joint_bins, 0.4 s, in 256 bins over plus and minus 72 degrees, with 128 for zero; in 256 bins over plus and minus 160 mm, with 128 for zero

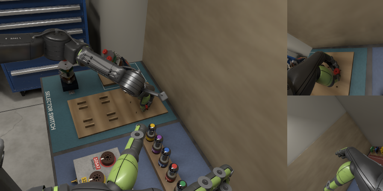R joints 44 69 0 141 -137 80 -49, 448 -294 436, 82 55 -14, 57 -82 6, 96, tips 15 -12 123, 21 106 124, 4 106 125, -13 107 122, -28 104 102. L joints 78 19 -88 72 42 -89 98, 621 146 24, 0 0 -100, -73 -68 -1, 15, tips 15 -32 124, 23 -62 125, 6 -62 125, -10 -40 64, -21 -39 58. Torso joints 421. Base. Camera 328 -418 684, 32 65 -69, 92 -37 9

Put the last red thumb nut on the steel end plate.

126 128 129 129 127 128 128 255 128 128 128 128 128 128 128 128 128 128 128 128 128 128 128 132 132 130 136 131 122 128 0 128 129 128 128 129 128 129 129 128 128 128 125 128 127 125 130 128 128 128
